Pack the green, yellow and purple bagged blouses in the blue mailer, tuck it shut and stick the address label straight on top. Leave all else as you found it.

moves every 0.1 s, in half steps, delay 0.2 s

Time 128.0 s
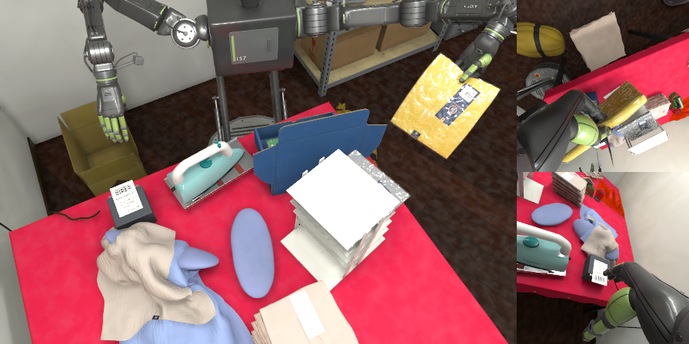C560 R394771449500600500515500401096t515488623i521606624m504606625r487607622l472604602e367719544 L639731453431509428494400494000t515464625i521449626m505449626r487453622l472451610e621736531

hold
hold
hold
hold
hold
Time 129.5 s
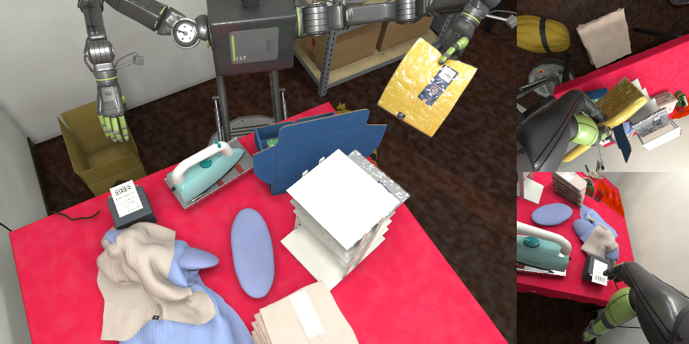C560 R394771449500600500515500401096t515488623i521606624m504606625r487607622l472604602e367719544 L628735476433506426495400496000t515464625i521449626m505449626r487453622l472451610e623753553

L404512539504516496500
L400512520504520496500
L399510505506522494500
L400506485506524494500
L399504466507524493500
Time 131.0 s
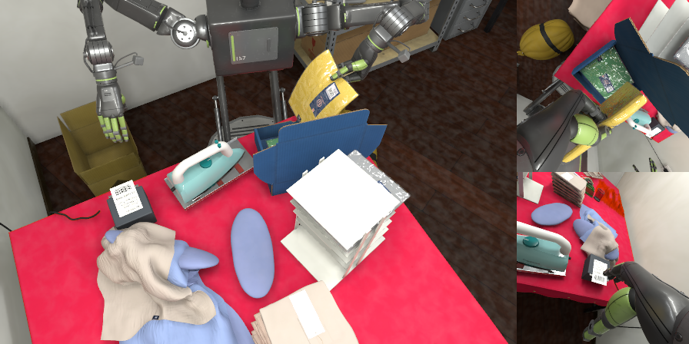C560 R393771449500600500515500401096t515488623i521606624m504606625r487607622l472604602e367719544 L552743464409525468476403492000t515464625i521449626m505449626r487453622l472451610e622740538

L486500488
L497498497500500500500
hold
hold
hold
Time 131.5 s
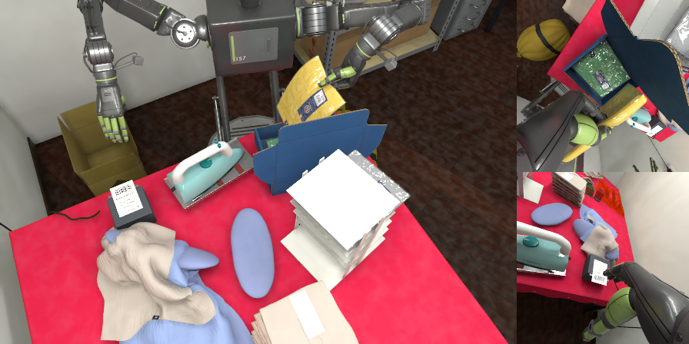C560 R393771449501600500515500401096t515488623i521606624m504606625r487607622l472604602e367719544 L545743460408526470475404493000t515464625i521449626m505449626r487453622l472451610e620735531

hold
hold
L503500500
hold
hold
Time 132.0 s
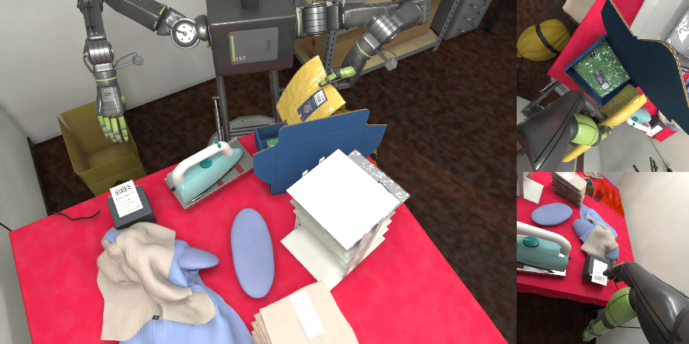C560 R393771449501600500515500401096t515488623i521606624m504606625r487607622l472604602e367719544 L545743460408526470475403493000t515464625i521449626m505449626r487453622l472451610e620735531

hold
hold
hold
hold
hold
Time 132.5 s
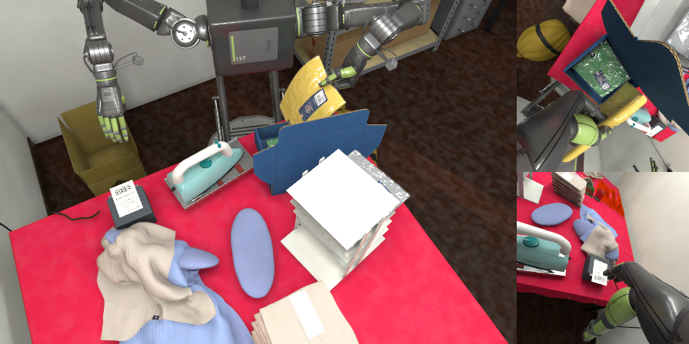C560 R393771449501600500515500401096t515488623i521606624m504606625r487607622l472604602e367719544 L546743460408526470475403493000t515464625i521449626m505449626r487453622l472451610e620735531

hold
hold
hold
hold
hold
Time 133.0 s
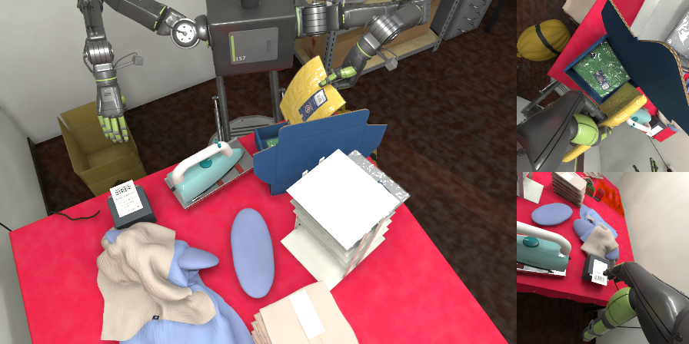C560 R393771449501600500515500401096t515488623i521606624m504606625r487607622l472604602e367719544 L546743460408526470475403493000t515464625i521449626m505449626r487453622l472451610e620735531

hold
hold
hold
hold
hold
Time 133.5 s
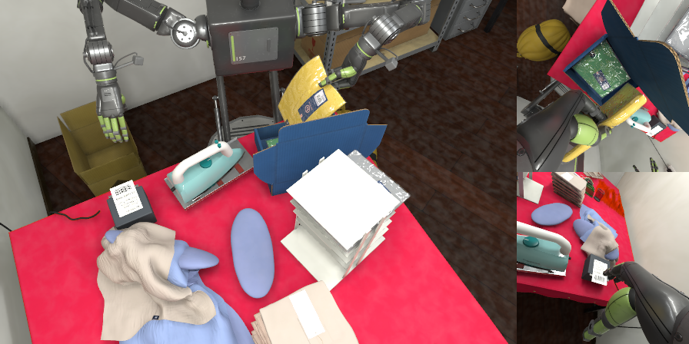C560 R393771449501600500515500401096t515488623i521606624m504606625r487607622l472604602e367719544 L546743460408526470475403493000t515464625i521449626m505449626r487453622l472451610e620735531

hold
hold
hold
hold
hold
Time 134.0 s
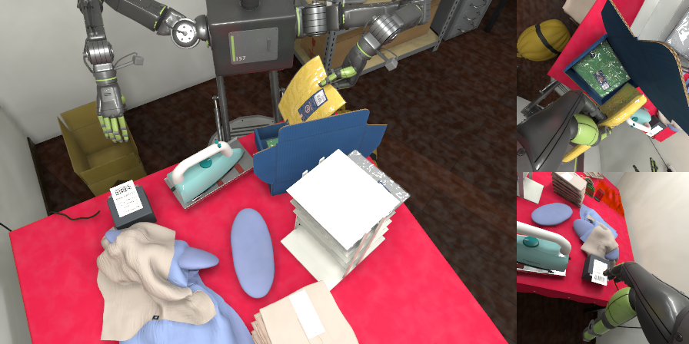C560 R393771449501600500515500401096t515488623i521606624m504606625r487607622l472604602e367719544 L546743460408526470475403493000t515464625i521449626m505449626r487453622l472451610e620735531

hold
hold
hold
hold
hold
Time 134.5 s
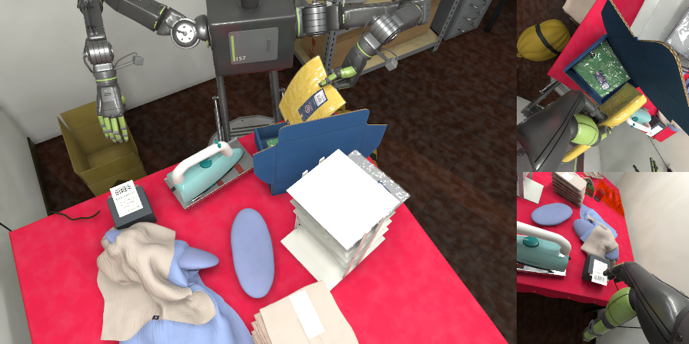C560 R393771449501600500515500401096t515488623i521606624m504606625r487607622l472604602e367719544 L546743460408526470475403493000t515464625i521449626m505449626r487453622l472451610e620735531

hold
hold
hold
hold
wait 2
L503510497501502501500
